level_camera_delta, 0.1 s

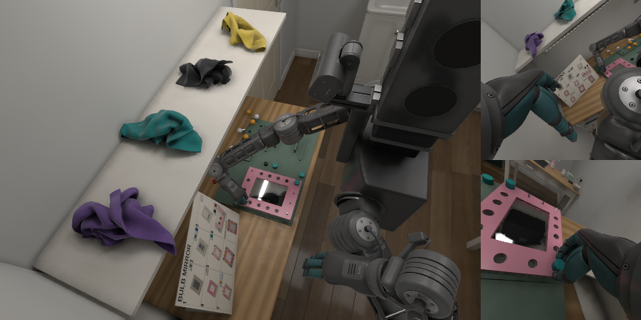R -135 1194 554, 0 100 -1, 74 -1 -68, 27, tips 15 26 124, 24 68 125, 7 68 125, -10 40 66. L 140 675 120, 0 100 0, 93 0 -36, 96, tips 15 12 123, 21 -106 124, 4 -106 125, -13 -107 122. Base. Camera 1250, -9 84 54, 99 11 0

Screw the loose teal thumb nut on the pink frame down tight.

R499500502501500500499r500500500 L500500500500500500500
